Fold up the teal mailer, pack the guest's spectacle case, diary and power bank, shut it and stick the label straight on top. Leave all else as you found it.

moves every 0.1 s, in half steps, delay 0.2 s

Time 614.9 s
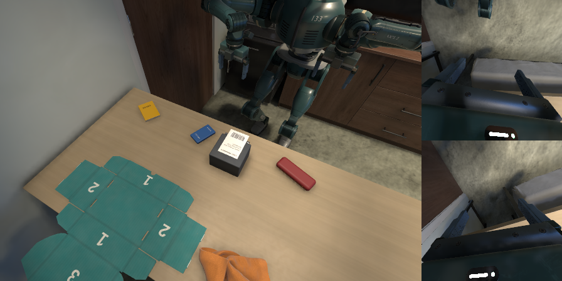C554 R518653449500600500580501440110e495608519 L612644421501600500580499439110e685602415

hold
R500496500 L500496500
R500484500e500484500 L500484500e500484500
R500468500e500466500 L500468500e500466500
R500456500e500456500 L500456500e500456500
R500448500e502454499 L500448500e498454501
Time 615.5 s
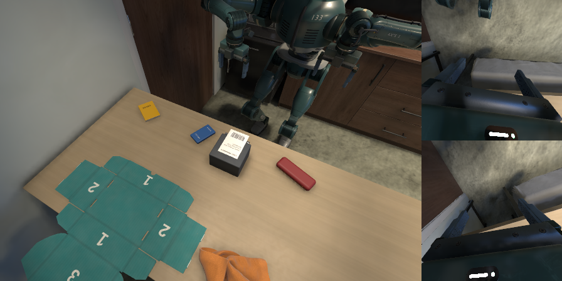C554 R518649449500600500580501440110e495604519 L612641421501600500580499439110e685598415

R500450500e502456499 L500450500e498458501
R500458500e500460500 L500458500e500462500
R500464500e500462500 L500464500e500462500
R500466500e500464500 L500466500e500462500
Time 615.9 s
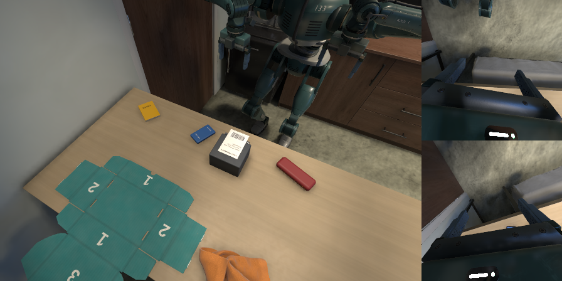C554 R518638449500600500580501440110e496594519 L612630421501600500580499439110e685588415

R500464500e500464500 L500464500e500462500
R500462500e500462500 L500464500e500462500
R500466500e500462500 L500466500e500464500
R500476500e498468501 L500474500e502468499
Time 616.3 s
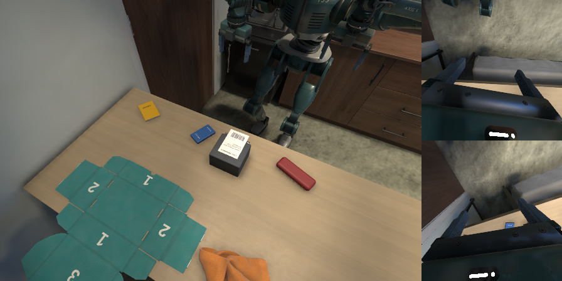C554 R518630449500600500580501440110e496586519 L612622421501600500580499439110e685580415

R500488500 Le502480499
R500498500
hold
hold
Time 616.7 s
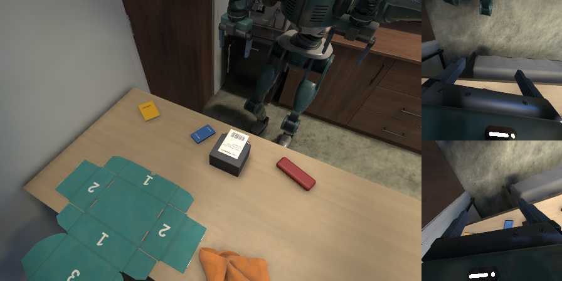C554 R518627449499600500580501440110e495581519 L612619421501600500580499439110e685575415

hold
R476516473487538506480 L464526461485498514490
R452536443473576510500 L427554418470498528500
R440544431467590507500 L405566394460502537500
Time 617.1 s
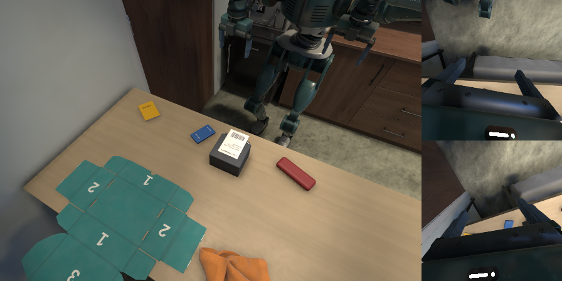C554 R516628447497600497572499431104e495582519 L609621418497600496580500440108e685576414

R439540432464592504500 L398564387451510543500e488532484
R443536436466592498500 L394554392444520547500e489534486
R449536438467588492500 L393540402441528549500e489540486
R457532442468580490500 L399524426442534546500
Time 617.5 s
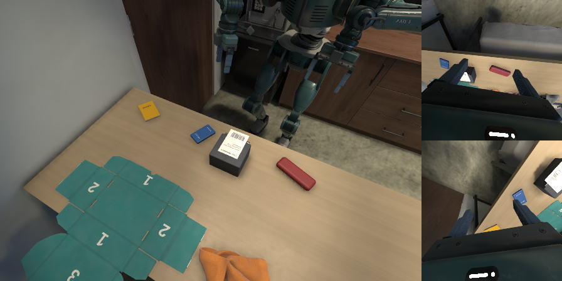C554 R503637432486596478512479403090e495586518 L588635394466587464575502434100e681583410

R466530450470574486500 L407510450445538544500
R475528452472570485500 L418502471447542540500
R481526448472568482500 L431498489448544537500e506576494
R489526445470566479500 L444494502448546533500
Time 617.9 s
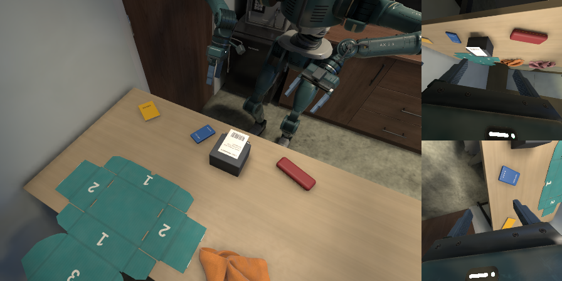C554 R496644420478592467456460420090e496591513 L567638382431552450554492417100e679594408

R496526441470566474500 L464496506443544522500
R504526439470566471500 L479498508439542512500
R512524433468568468500 L492502503434540504500
R522522427467572462500 L506506491421538491500
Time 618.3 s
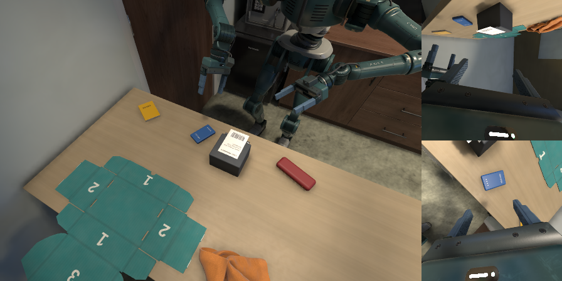C554 R495650407476588458417459462090e501597505 L558637383409520463528462412100e681609408

R530524424465574456500 L513506480410532481500
R539526423465574451500 L515502472409526475500
R536522437472562456500 L508500471410524469500
R522512467485532476500 L496496474409528468500e488508496
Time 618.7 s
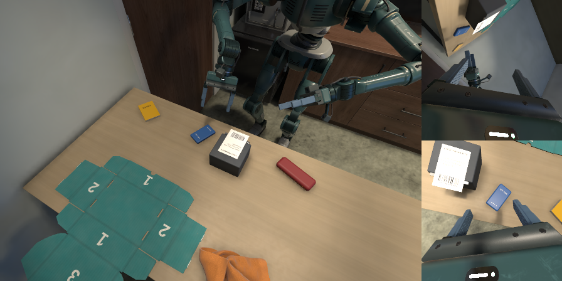C554 R501655391478583449403488521090e511605494 L561639379404513477500414449100e685619411

L484498482412530465500e476510492
L473510491419532461500
R498498501500500500500 L460518497426536457500
L449536501430538449500
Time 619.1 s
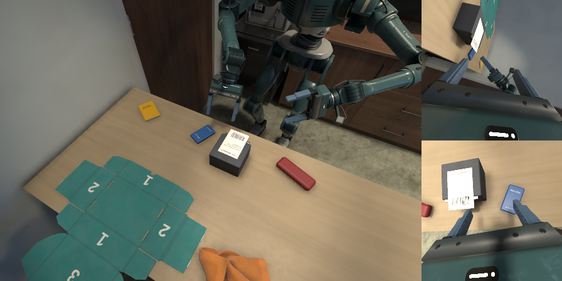C554 R504657387480582446406500535090e514607491 L558639375405528487470406516100e679619409

L442548498432538441500
L445554487435532430500
L456548471436522425500
L472524452437508426500
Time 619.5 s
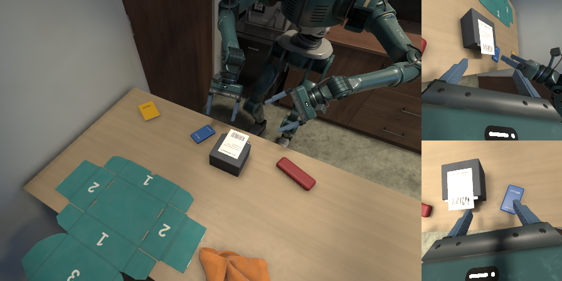C554 R504657387480582447407500535090e514607491 L546649374423562489448448568100e659613404

L486502447447500441500
L497494469471498469500
hold
L502500499500498500500
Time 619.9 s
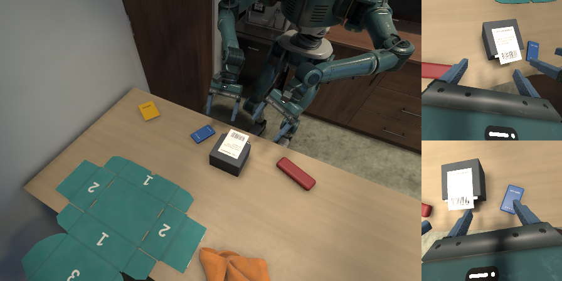C554 R503657387480582447406500535090e514607491 L542652365453581465441500580100e640603405

hold
hold
hold
hold
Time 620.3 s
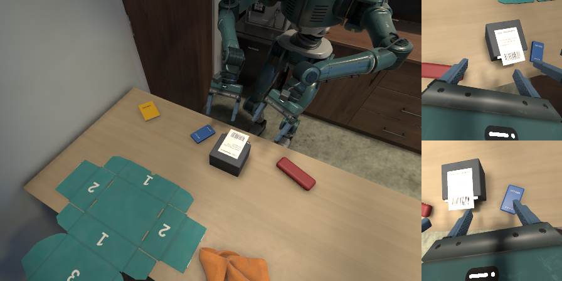C554 R504657387480582447406500535090e514607491 L542652365453581464440500580100e640603405

B504502499
B512505496
B522509491
B531513488
B540516485
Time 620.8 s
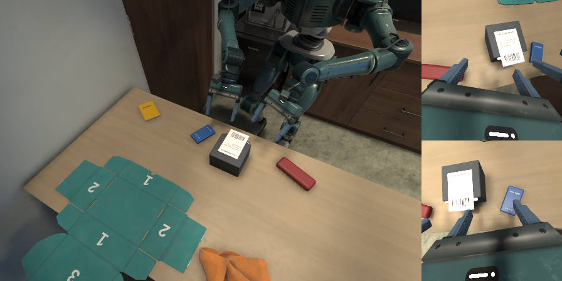C554 R502656384479582447407500536090e512607487 L540651362453581465441500580100e637603399

B547519482
B553521480
B557523478
L500502500 B560524477
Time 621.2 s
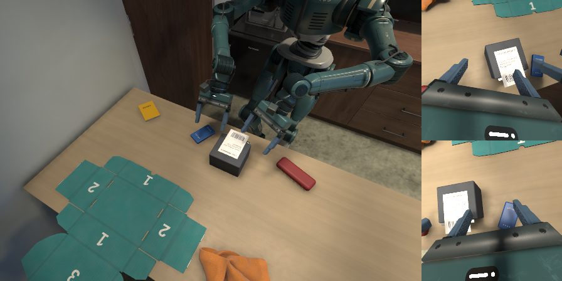C554 R489657371477582448409500541090e504607472 L526651347451581467445500583100e624603377

B561524477
B560524477
B558523478
R500498500 B555522479
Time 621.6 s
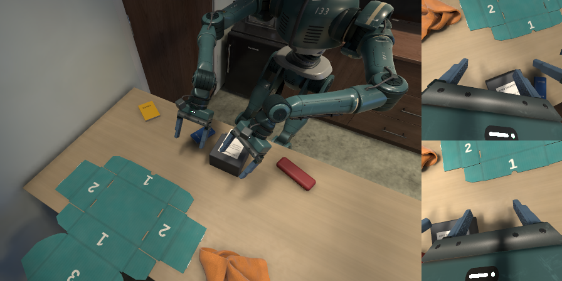C554 R470657353473582450412500547090e492607453 L505652326449581471451500587100e605603350

B550520481
B543518483
B535515486
B527511490
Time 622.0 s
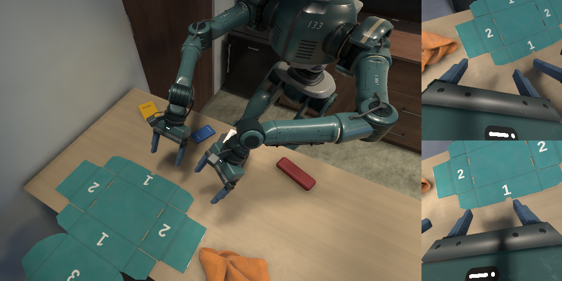C554 R452657338470582452415500553090e482607437 L486652309447581474456500590100e588603327

B517507493
B507503497
hold
hold
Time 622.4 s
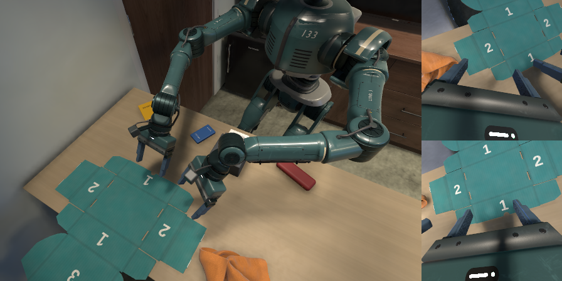C554 R444657331469582452416500555090e477607431 L477652302447581476459500591100e581603319

hold
hold
hold
hold
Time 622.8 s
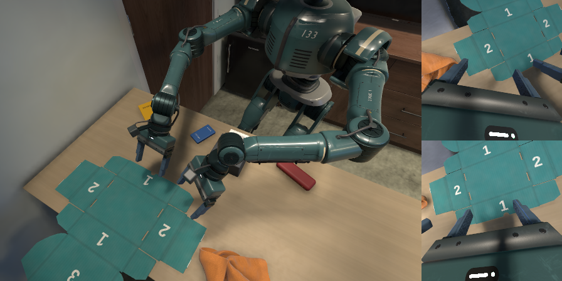C554 R445657332469582452416500555090e478607431 L477652302446581476459500591100e581603320

R500508500e500508500 L500508500e500508500
R500524500e500524500 L500524500e500524500
R500540500e500538500 L500540500e500538500
R500544500e500542500 L500544500e500542500
R500540500e500538500 L500540500e500538500
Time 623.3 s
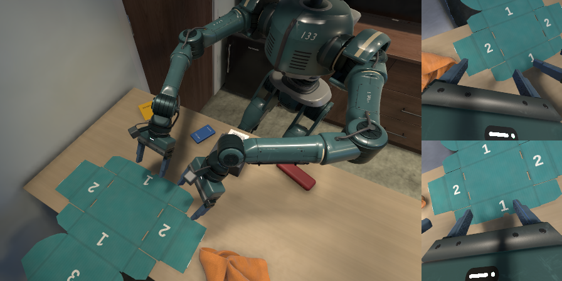C554 R445660332469582452416500555090e477612431 L477655302446581476459500591100e581608320

R500528500e500532500 L500528500e500532500
Re500516500 L500512500e499518499
hold
hold
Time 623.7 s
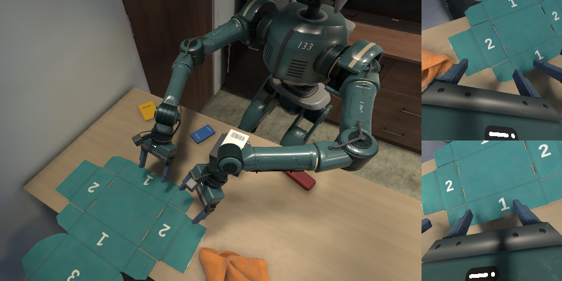C554 R445668332469582452416500555090e477618431 L477663302446581476459500591100e581614320

R500502500
hold
R501506499
R499528496
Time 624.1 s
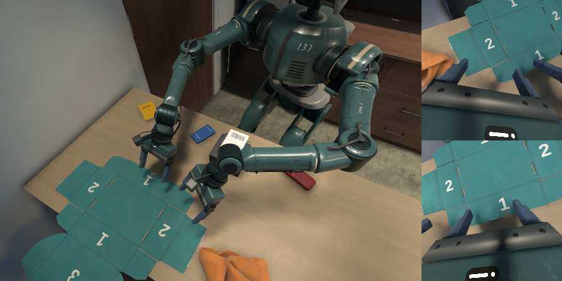C554 R444668332469582452416500555090e477618431 L477663302446581476459500591100e581614320

R496550493
R496560493
R494558494
R497552497
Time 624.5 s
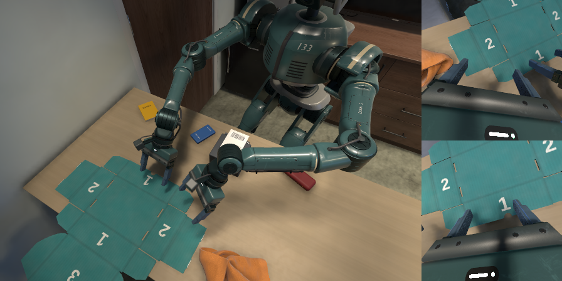C554 R444675331469582452416500555090e480623429 L477663302446581476459500591100e581614320

R501542501
R511536514
R524536530503502497500
R541536550506504494500
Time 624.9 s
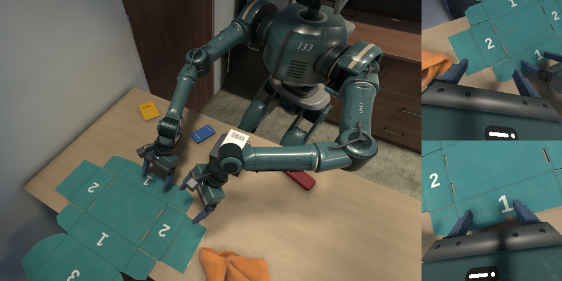C554 R443681330467580451416499555090e481626429 L478662302446581475459500591100e581614320

R553536565506506494500
R558536572507506493500
R560536575507506493500
R559536574507508493500
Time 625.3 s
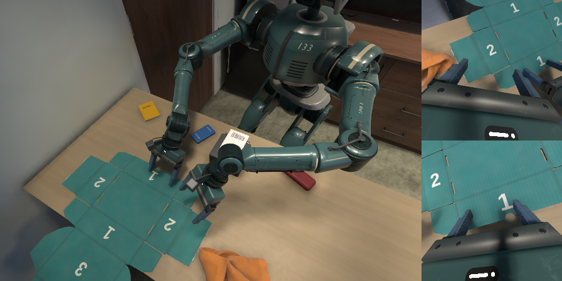C554 R451681339465579450418499557090e472624441 L477663302446581476459500591100e581614319

R556536568
R545536557509504492500
R534534545509504492500
R521522530e496498507
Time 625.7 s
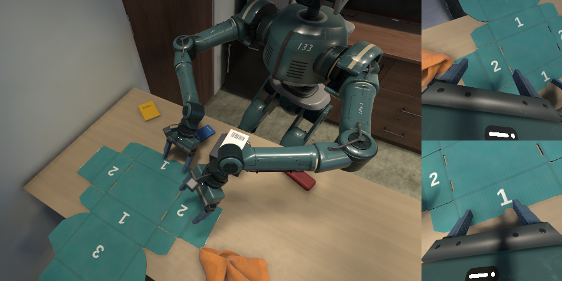C554 R462681351463579451420499560090e467624451 L477663302446581476459500591100e581614320

R513508518
R507486510
R500466508506510492474
R483460514510546482500
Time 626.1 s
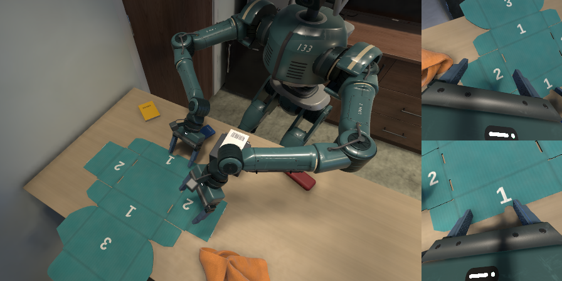C554 R465681356464581454421500561090e466622453 L477663302446581476459500591100e581615320

R472472523516578468500 L491502506
R470484527514592460500 L455508528500498500500
R470488527510594459500 L421514551499496501500
R470494524503594460500 L406518562499496501500
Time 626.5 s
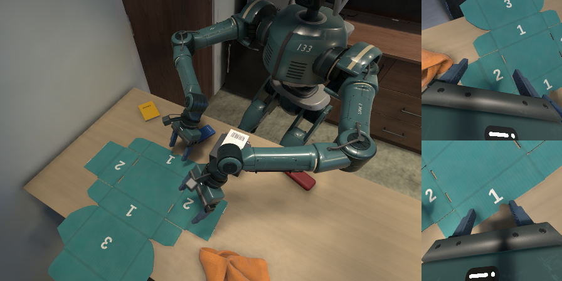C554 R461674359465590476452505588065e469619446 L475663303446581475458500591100e577615322

R473498521497592460500 L408524560499496501500
R473498518489592460500 L411536558499496501500
R474496514486584466500 L423542551500496503500
R484498507490550482500 L456528530
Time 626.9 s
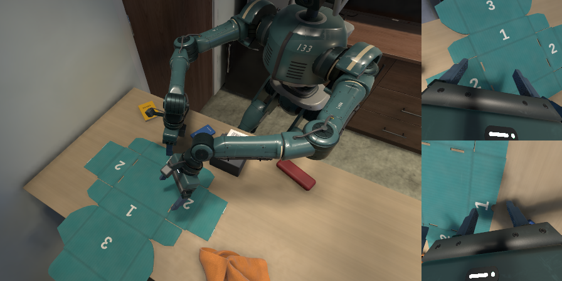C554 R455673364486599495524508597064e471621442 L455668316447580473456500590100e557618337

R496500501497516494500 L486508508
hold
hold
R490538487500492503500 L503536489499492501500
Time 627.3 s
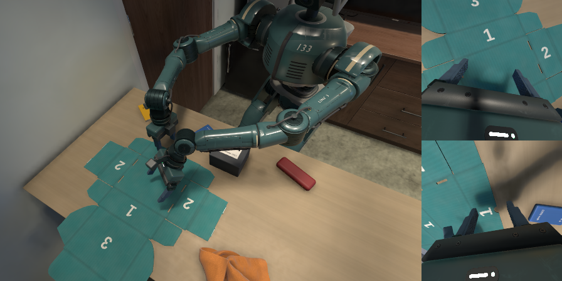C554 R452672366496600493554508584064e470622443 L447673321446580473454500589100e551620343

R483570477500486503500 L506566480497486503500
R487568482500488500500 L503570486499490501500
R493544490 L501552499
R490526482 L506542509
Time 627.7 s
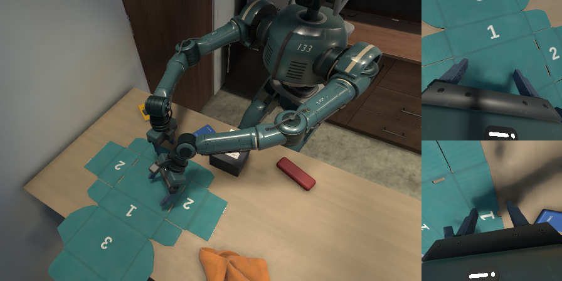C554 R450682363496600493549508587064e473625438 L448682319447579469449500586100e550625346

R482526470 L507550513
R482524470
L508552514
R489510480
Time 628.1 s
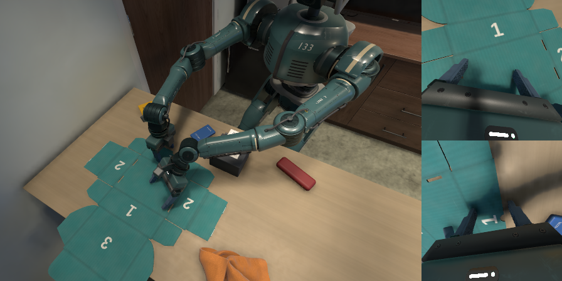C554 R449683361497600496548505588069e479624431 L448683319444576466449500586100e551626345

R489496480490500504505 L507552513507500490500
R490482484
R489468480
R486464474492500503500
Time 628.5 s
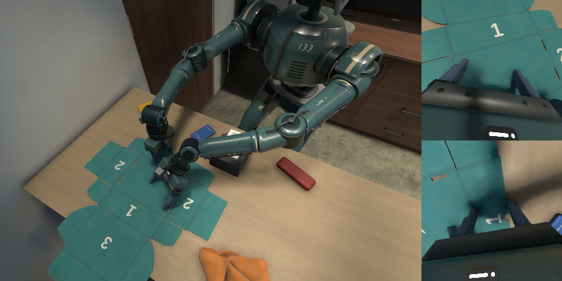C554 R448682360496600494548507587067e478624432 L448683319444575466449500586100e551626344

R487468476489500506500
R499490496486500506500
R510518516486502506500
R508538517483502508500
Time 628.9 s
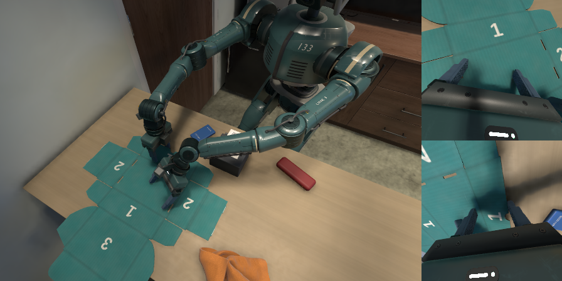C554 R447675358494599491547511587066e475622435 L448683319444575466448500585100e551626345

R503540508482500510500
R500526500486500506500
R497512497496500501500
R497516497
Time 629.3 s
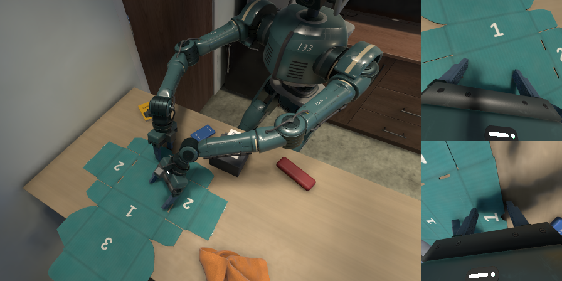C554 R449681361487597478547526585063e469627447 L448683319444575466448500585100e551626345

hold
R496514496
R489508486496498501500
R480500474489498506500
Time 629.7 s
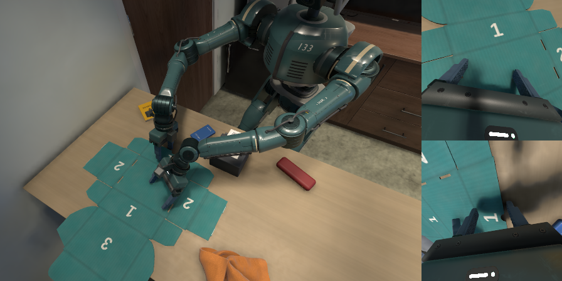C554 R449681361487597477547526585063e469627447 L448683319444575466448500585100e551626345

R477486474484498507500
R479472479483500508488
R473466479484500507500 L508552514
R472472477489500506474
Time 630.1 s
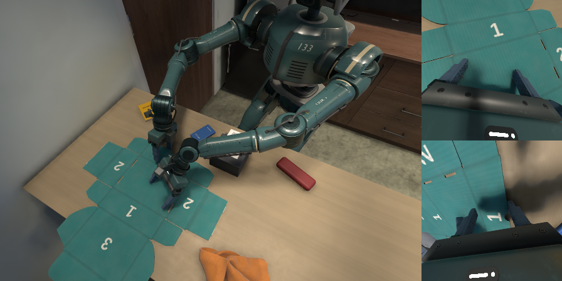C554 R447678359485595472545532583067e469627448 L448683319444575465448500585100e551626345

R469482480
R470492484497500503478
R473500487500500500500
R477506489501500499479
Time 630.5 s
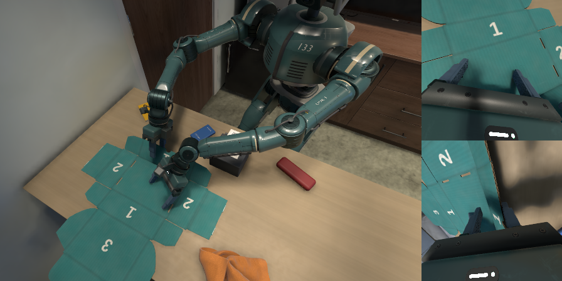C554 R443673356482592466544538582039e469625447 L448683319444575465447500585100e551626345

R479512493507502496500
R484516496513502493481
R492516500513500493500
R497514503511500494500
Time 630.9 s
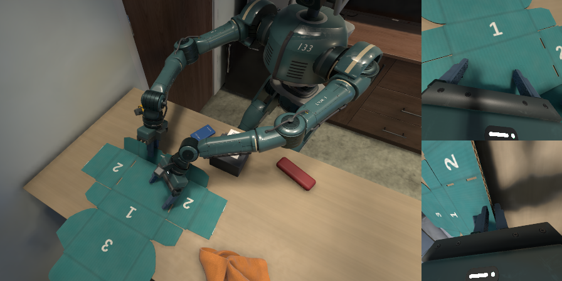C554 R439674355484594470545534583010e471624442 L448683319444575465447500585100e551626345

hold
hold
hold
R499516507 L504524504506498492500
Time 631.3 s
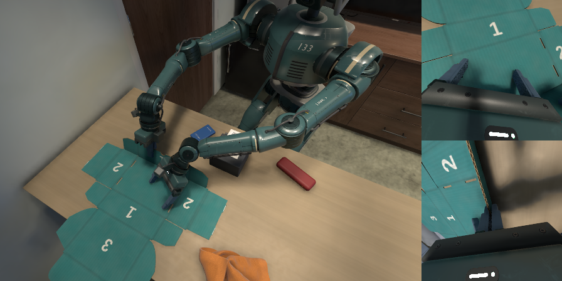C554 R439674355486595473544530584003e472623440 L448683319444576465448500585100e551626345

R503516506506502494500 L503500497504496493490
R523516509507506487500 L511494492504494493500
R549514513507510482500 L524492485506494492500
R575516519509514477500 L534494489510496487500
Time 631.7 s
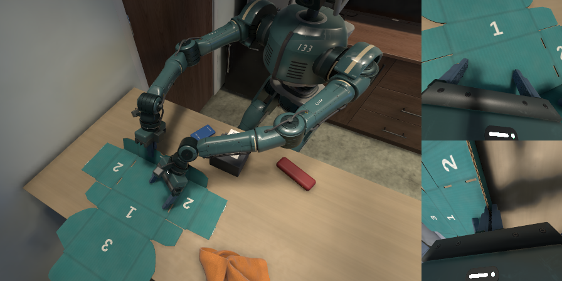C554 R439674355486595473545530584003e472623441 L449682319447577465446501584092e551625344

R586516522510518476500 L540500494514500480500
R595516524509520475500e491508520 L547504504518502473500
R597516524507520473500 L552504513521502470500
R596516526509518472500 L555504516520502472500
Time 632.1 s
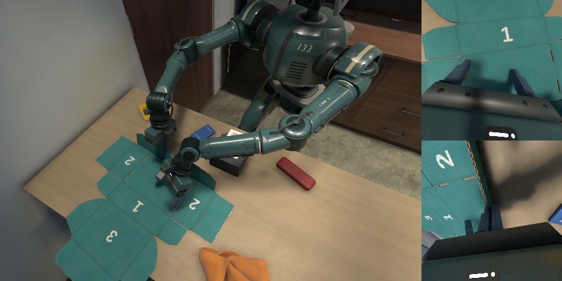C554 R454674358494597477557523579003e469625446 L457682317457586471444500583090e554623341

R592516522507518473500 L554506517517500475500
R583518519506516475500 L545512517516498476500
R571518517506512475510 L540522514516496476500
R542518511506506480506 L528538514510496484500
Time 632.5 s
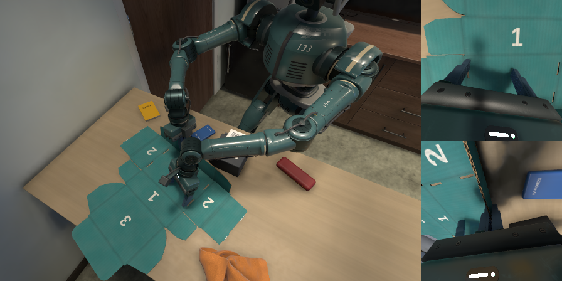C554 R473674363505597478570512570003e468627450 L468682320475596484445500583090e556621338

R516512501501500487507 L518548513
R492498491500498486500 L517552511
R465484479497498483515
R452478469492500491500
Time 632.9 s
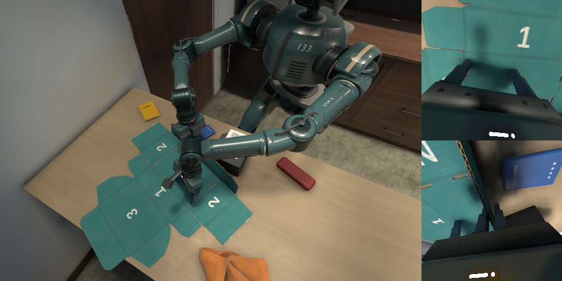C554 R479676364514597478574505567018e468629450 L472684322482597487443500582090e556622338

R455480466490504504511
R459488464489506511500
R458498463489506514500
R461514466487506516500
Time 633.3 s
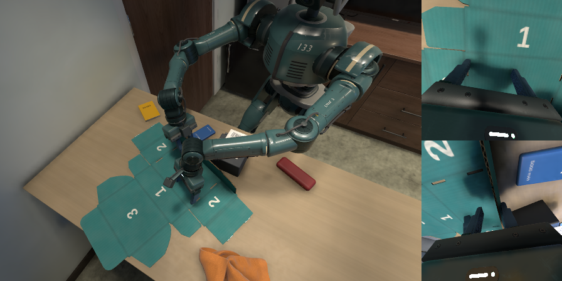C554 R471672358516595473575506566039e469627447 L472684322481597487443500582090e556622338

R465524470487506513500
R473528479490504510500
R477532480494504508500
R480532483
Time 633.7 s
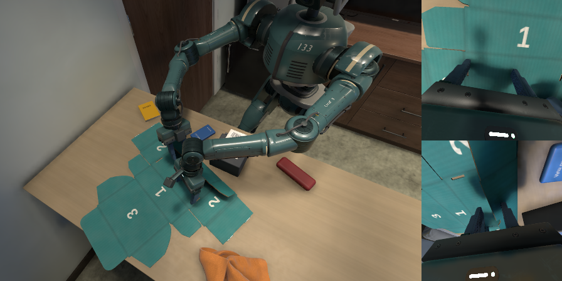C554 R465673353508593465576518563042e470628446 L472684322481597486443500582090e556622338

hold
R483526486496502504505
hold
R484524487
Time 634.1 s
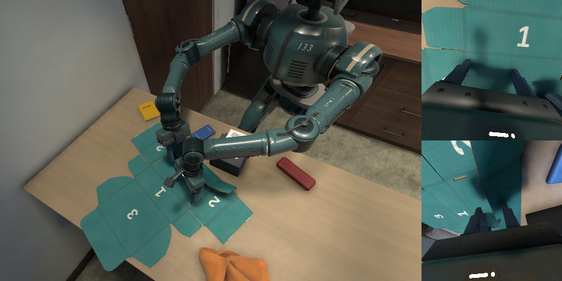C554 R464674352507593465576518562042e470628445 L472684322481597486443500582090e556622338

hold
hold
hold
hold
